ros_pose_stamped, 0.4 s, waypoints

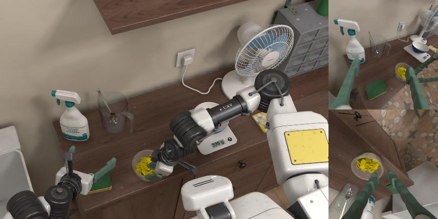R 516 -55 120, 26 22 -94, -81 59 -9, 26. L 583 128 237, 67 -58 -47, -66 -75 0, 124. Camera -59 254 1349, 52 -30 -80, -42 -91 7
right_pose: {position: {x: 0.5158, y: -0.0553, z: 0.1201}, orientation: {x: -0.454, y: 0.874, z: 0.036, w: 0.169}}
right_gripper: {position: 0.0256}
left_pose: {position: {x: 0.5826, y: 0.1282, z: 0.2373}, orientation: {x: 0.802, y: -0.300, z: 0.483, w: 0.181}}
left_gripper: {position: 0.1240}

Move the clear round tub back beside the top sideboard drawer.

right_pose: {position: {x: 0.5214, y: -0.0515, z: 0.1022}, orientation: {x: -0.454, y: 0.875, z: 0.038, w: 0.166}}
left_pose: {position: {x: 0.5827, y: 0.1279, z: 0.2372}, orientation: {x: 0.802, y: -0.300, z: 0.484, w: 0.181}}
